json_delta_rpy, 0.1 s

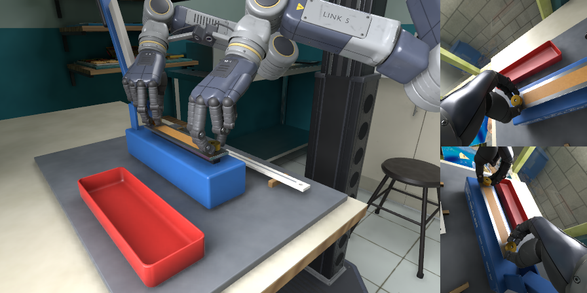R 503 -100 115, 0 -1 -100, 73 68 -1, 17, tips 16 31 125, 24 62 125, 6 63 125, -10 43 56, -22 42 51. L 501 100 114, 1 -1 -100, -99 -15 -1, 17, tips 14 -30 124, 24 -62 125, 6 -61 125, -10 -42 56, -22 -42 51. Base. Camera 773 451 286, -59 -72 -38, -77 64 -1

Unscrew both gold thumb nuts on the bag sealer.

{"right": {"rotation": {"roll": 0.0, "pitch": 0.0, "yaw": -1.5}, "grip": 0.03, "thumb": {"thumb_x": 1.0, "thumb_y": -9.0, "thumb_z": 3.0}, "index": {"index_x": 1.0, "index_y": 3.0, "index_z": 2.0}, "middle": {"middle_x": 0.0, "middle_y": 4.0, "middle_z": 2.0}}, "left": {"rotation": {"roll": 0.4, "pitch": 0.0, "yaw": -1.4}, "grip": 0.04, "thumb": {"thumb_x": -1.0, "thumb_y": 7.9, "thumb_z": 2.0}, "index": {"index_x": 1.0, "index_y": -3.1, "index_z": 1.0}, "middle": {"middle_x": 0.0, "middle_y": -4.0, "middle_z": 2.0}}}
